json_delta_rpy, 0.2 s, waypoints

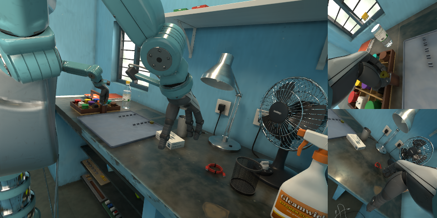R 302 -500 206, 0 0 -100, 100 0 0, 96, tips 15 -12 123, 21 106 124, 4 106 125. L 502 300 86, 0 0 -100, -77 -64 0, 19, tips 16 -30 124, 21 -65 125, 4 -64 125. Base. Camera -11 -728 376, 71 66 -25, 70 -70 13

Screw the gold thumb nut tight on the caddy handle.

{"right": {"position": {"x": -0.4, "y": 0.0, "z": 0.2}}, "left": {"position": {"x": -0.9, "y": -0.2, "z": 0.1}, "rotation": {"roll": 0.0, "pitch": 0.0, "yaw": -20.5}, "grip": 0.05, "thumb": {"thumb_x": 0.7, "thumb_y": -8.3, "thumb_z": -2.2}, "index": {"index_x": -0.4, "index_y": 8.4, "index_z": -2.5}, "middle": {"middle_x": 0.1, "middle_y": 2.9, "middle_z": -0.9}}}
